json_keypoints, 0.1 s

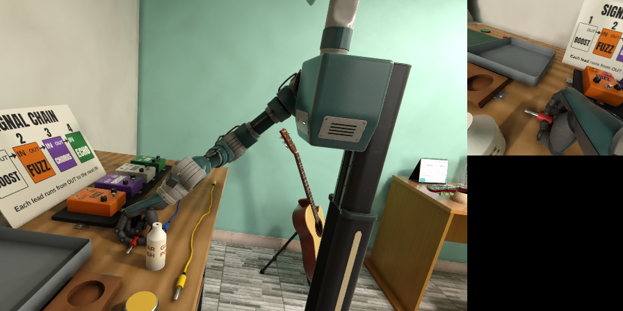R 501 177 -4, 1 42 -91, 100 -1 1, 1, tips 18 34 106, 19 57 108, 6 44 65, -10 40 59, -21 40 53. Base. Camera 290 716 399, -1 -97 -26, -99 -2 12
{"arm": {"points": [500.3, 126.9, 105.4, 490.8, 176.9, -3.7, 512.1, 176.8, -3.6], "thumb": [17.9, 34.0, 105.8], "index": [19.2, 56.7, 107.6], "middle": [6.3, 44.0, 65.4], "ring": [-9.6, 40.2, 58.8], "little": [-21.3, 40.0, 53.2]}, "base": [0.0, 0.0, 0.000]}

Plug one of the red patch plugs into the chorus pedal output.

{"arm": {"points": [500.4, 126.5, 119.6, 491.8, 176.3, 10.3, 511.8, 176.2, 10.5], "thumb": [19.0, 44.0, 101.2], "index": [20.7, 46.6, 102.0], "middle": [6.3, 44.0, 63.4], "ring": [-9.7, 41.2, 57.4], "little": [-21.2, 41.0, 51.5]}}
